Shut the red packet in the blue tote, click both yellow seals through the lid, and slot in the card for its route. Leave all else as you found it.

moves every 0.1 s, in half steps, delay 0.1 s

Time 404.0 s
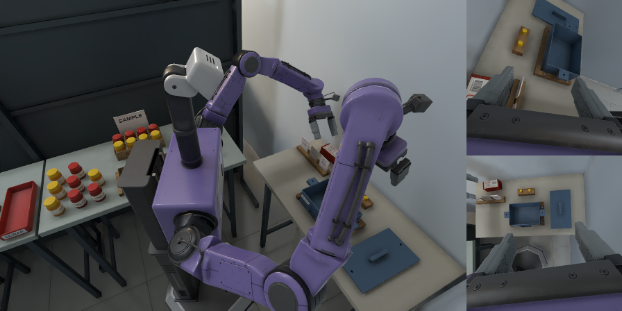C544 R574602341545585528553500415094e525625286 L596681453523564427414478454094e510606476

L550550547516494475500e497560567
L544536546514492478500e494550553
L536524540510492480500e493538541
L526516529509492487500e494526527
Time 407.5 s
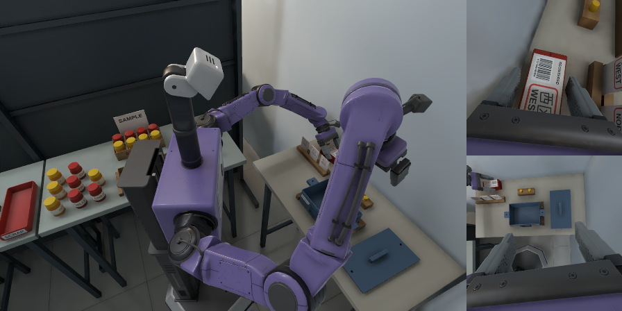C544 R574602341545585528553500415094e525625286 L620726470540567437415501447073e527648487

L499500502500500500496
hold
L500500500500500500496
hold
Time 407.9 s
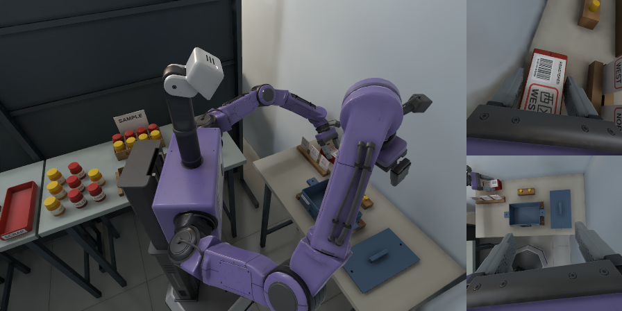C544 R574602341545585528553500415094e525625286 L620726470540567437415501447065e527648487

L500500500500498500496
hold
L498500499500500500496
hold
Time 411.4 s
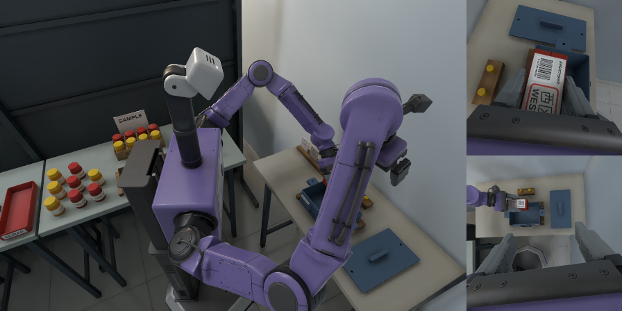C544 R574602341545585527553500415094e525625286 L599699397532567433410500457060e523614468

L483500446
L490500472498502499500
hold
hold
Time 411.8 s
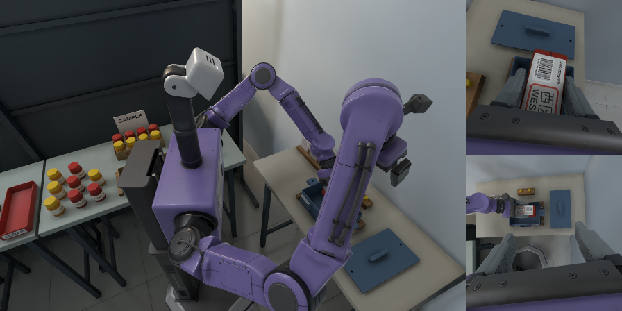C544 R574602340545585528553500415094e525625286 L595700385531567433409499458060e524613463

hold
hold
hold
hold
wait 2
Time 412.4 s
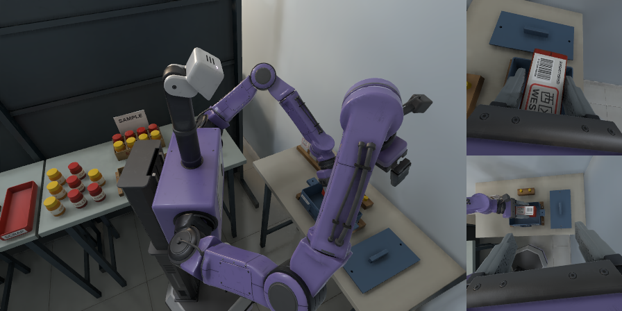C544 R574602341545585528553500415094e525625286 L595700385531567432409500459060e525614464

hold
L500508500
L500518500
L499534502500498500500
L499548502
L499564502
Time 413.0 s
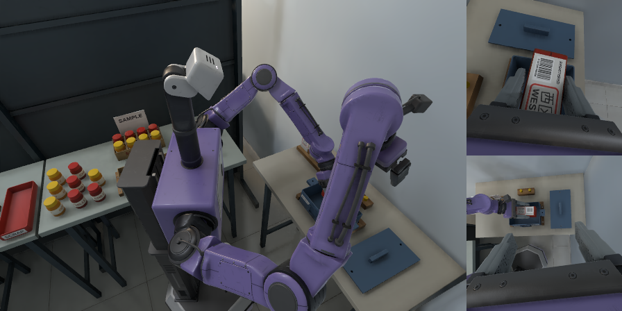C544 R574602340545585528553500415094e525625286 L595703385531567432409500459060e526615464

L500574500498498499500
L499578502
L501572503
L501558503501498498500
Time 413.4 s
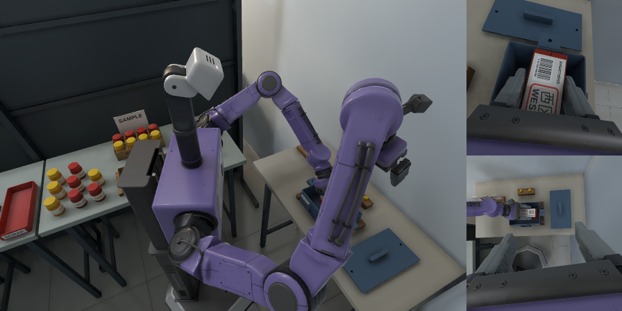C544 R574602341545585528553500415094e525625286 L595716385532566432410500457060e532628468

L500544500
L498528499
L500516500
L500506500
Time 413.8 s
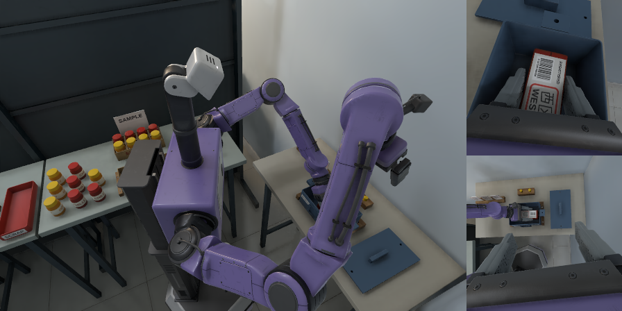C544 R574602341545585528553500415094e525625286 L595724385533567433410500457060e534633468

L499502502500500500513
hold
hold
hold
hold
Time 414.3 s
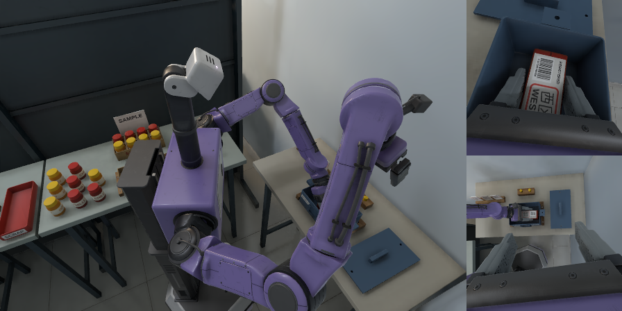C544 R574602341545585528553500415094e525625286 L595725385533566433410501457060e534633469

hold
hold
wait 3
R509508501500500500460 L500490500
R522518503501500498460e507512500 L500478500
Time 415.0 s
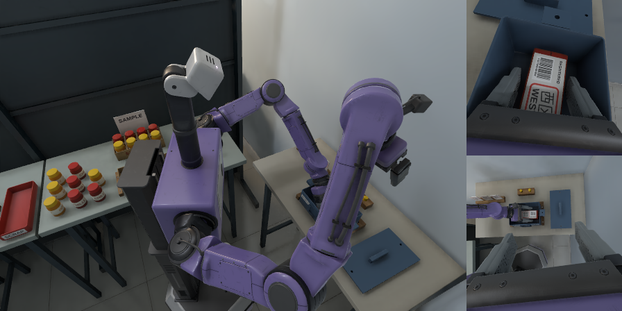C544 R574602341545585528553500415094e525625286 L595725385533566433410500457073e534633469

R543538507502502497460e514528497 L500458500
R563554510503502495484e517536497 L500440500
R581570512504502493500e519546496 L501422503
R592578512504502493500e516548494 L501412510
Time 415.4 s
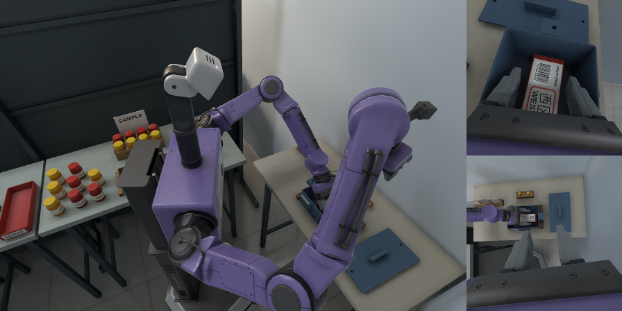C544 R581607341546584528552500415038e527629286 L595719385533566433410501457073e532628468

R598582514504502491500e518550498 L500406526
R598584514504504491500 L497406546500500500496
R597586516504504491500 L495408566
R593590515505504492500e519556508 L494412582499500502496e433448533
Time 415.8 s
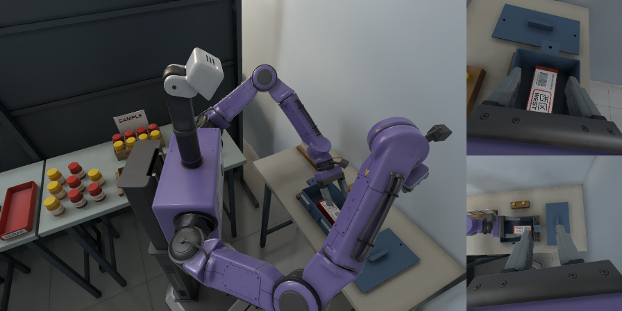C544 R597621343550582529551499414038e530638286 L595703389533566433410501457068e525615467

R589594513505502492500 L495412592e431454536
R585598513507502490500 L495414595500502500496e431462536
R582600510505504489500e509558504 L495418588e438466529
R579604511505504489500 L496430579502500501496e447474523
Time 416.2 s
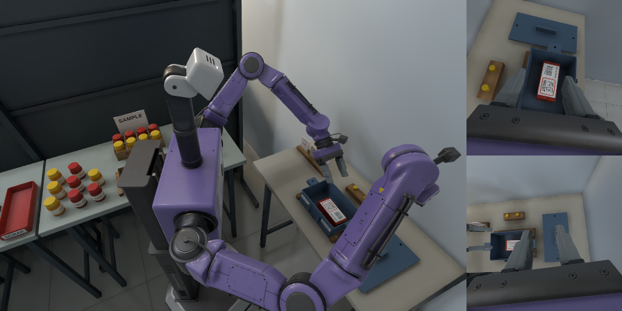C544 R613638346554578531549500413038e533648288 L594687404533566432410500456060e512607473

R571606508505504489500 L498446561
R565610507505504489500 L499464542502500501496
R553614503505504489500e492564490 L500482522
R542620501506504487500 L500492507500502500496
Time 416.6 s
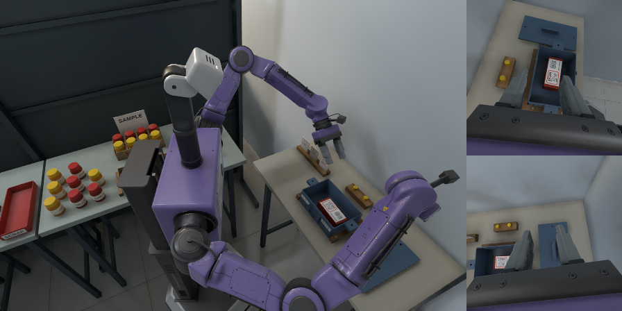C544 R626656348560574532547499412038e535659289 L594677416533566433410500456052e504603477

R527624499506504487500
R516626498506504487500 L500500500500500500496
R505624496506504487500e468568472
R496624495508504488500 L499500502500500500496
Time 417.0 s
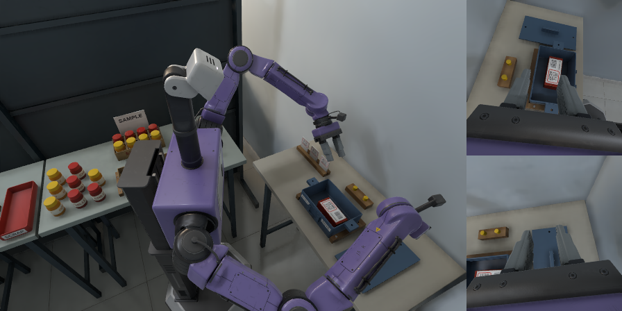C544 R632678348566568532545499411038e532671286 L594675417532566433410500457044e504603477

R484624492507504490500
R474622492507504490500 L498500499500500500496
R469612492505504489500
R471600493504504491500
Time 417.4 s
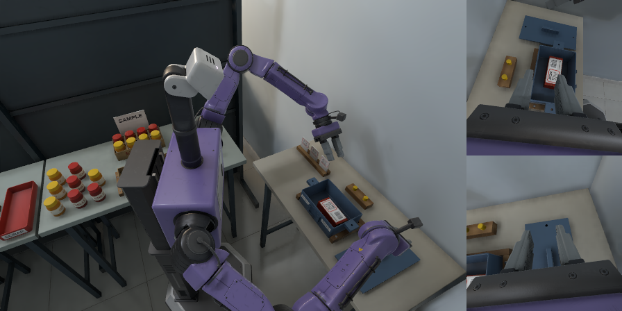C544 R630700347571562533543500410038e525683281 L594676417532566433410500457036e504603477

R478576493504502493500
R484554495
R492528497502500497500
hold
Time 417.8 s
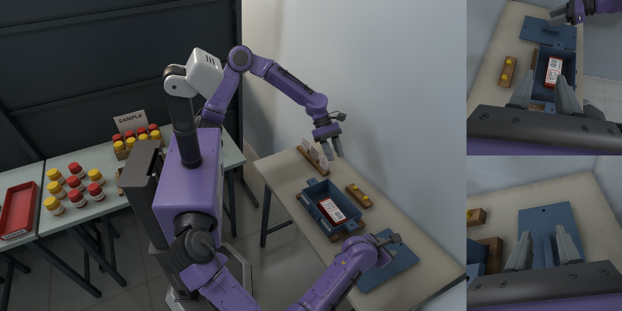C544 R626714346574558534541500409038e518690277 L594676417532567433410500457036e504603477

hold
hold
hold
R500508500
R500518500e497514508
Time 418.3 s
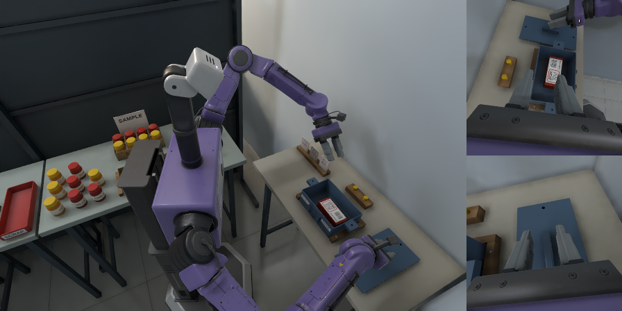C544 R626716345575557534541500409038e517691277 L594676417532567433410500457036e504603477

R500534500
R500544500
R500542500499502502500
R498534499
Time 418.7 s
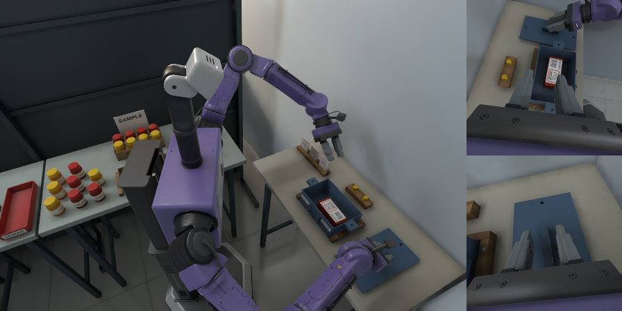C544 R626723345575557534541500409038e516694279 L594676417532567433410500457036e504603477

R498518499
hold
hold
hold
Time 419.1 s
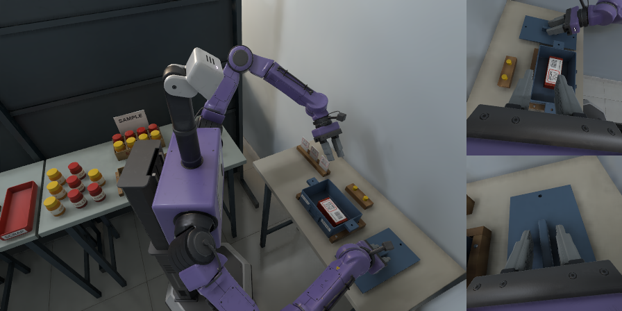C544 R626725345575558533540500409038e516695279 L594676417532567433410500457036e504603477

R500500500500500500462
hold
hold
hold
